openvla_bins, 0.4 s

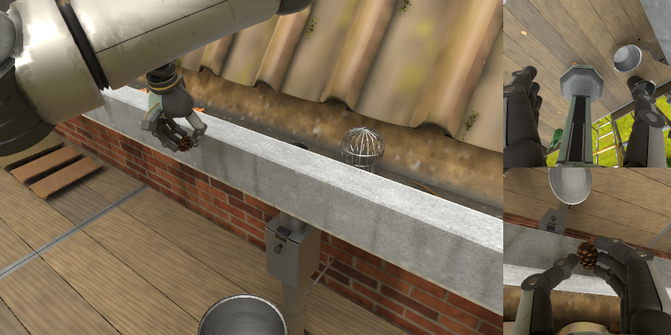R -148 -62 868, 13 66 74, -95 -14 29, 24, tips 0 -21 145, 23 17 146, 0 21 147, -23 15 145. L -495 -216 834, 5 82 56, 99 -10 5, 126, tips 0 76 145, 23 -74 147, 0 -74 147, -23 -74 147. Camera 1352, -6 -82 -57

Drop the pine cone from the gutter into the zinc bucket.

138 195 155 121 128 132 19 128 128 128 128 128 128 128 128 128 128 128 128 128 128 128 128 128 128 255 128 128 128 128 128 128 128 128 128 128 128 128
